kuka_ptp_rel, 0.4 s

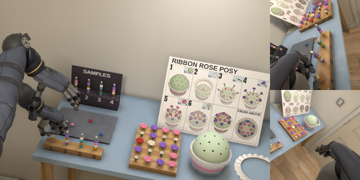R joints 93 42 -71 120 66 -98 72, 502 -127 362, 0 0 -100, 100 0 0, 96, tips 15 -12 123, 21 106 124, 4 106 125, -13 107 122, -28 104 102. L joints 31 24 -55 109 6 -91 65, 504 88 54, 0 0 -100, -99 -16 0, 8, tips 18 -30 107, 18 -63 108, 7 -43 72, -10 -41 63, -21 -40 57. Torso joints 720. Camera 459 -1225 1162, 21 81 -56, 98 -17 11

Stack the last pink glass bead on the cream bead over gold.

R: PTP_REL {A1 0.07, A2 -0.21, A3 -0.03, A4 -0.15, A5 0.01, A6 -0.09, A7 0.03}
L: PTP_REL {A1 3.78, A2 0.54, A3 4.23, A4 1.07, A5 2.43, A6 -7.69, A7 2.47}
L: GRIP(8.9)
L: SET_ring({ring_x 0.1, ring_y -0.4, ring_z 1.7})
